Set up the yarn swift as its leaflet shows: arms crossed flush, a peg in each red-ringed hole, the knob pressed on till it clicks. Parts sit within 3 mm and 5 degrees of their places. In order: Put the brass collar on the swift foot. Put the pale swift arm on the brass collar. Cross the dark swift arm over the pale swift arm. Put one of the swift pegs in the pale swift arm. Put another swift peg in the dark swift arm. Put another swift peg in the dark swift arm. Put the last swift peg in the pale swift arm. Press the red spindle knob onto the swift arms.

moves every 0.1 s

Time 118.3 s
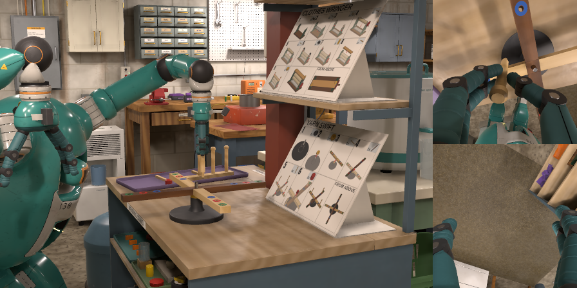C510 R406561517500600500565500576126t500425646i512574647m488574647e341535502 L485573653501600503503503400005t500511645i512489646m488488647e453514722

L510493446500500500500
L511493447
L511493446500500499500e508497446
L511494446e504498445
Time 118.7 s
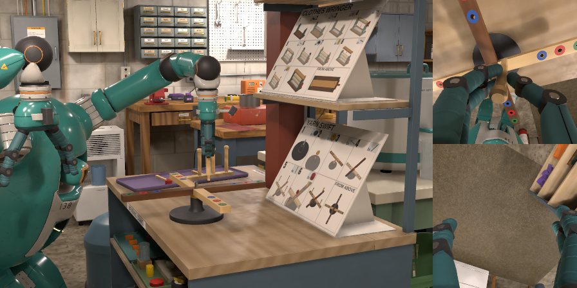C510 R406561517500600500565500576126t500425646i512574647m488574647e341535502 L490570629501600504503504400005t500511645i512489646m488488647e459513699

L510494446
L510496447
L510499449500500499500
L508505458
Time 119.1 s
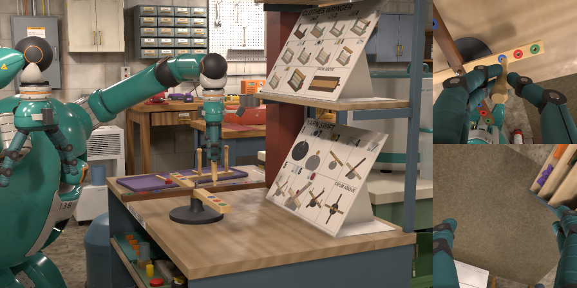C510 R406561517500600500565500576126t500425646i512574647m488574647e341535502 L494569607501600504503504400005t500511645i512489646m488488647e459516673

L506511470500500499500
L504515485
L502515496m500503499
L501509500
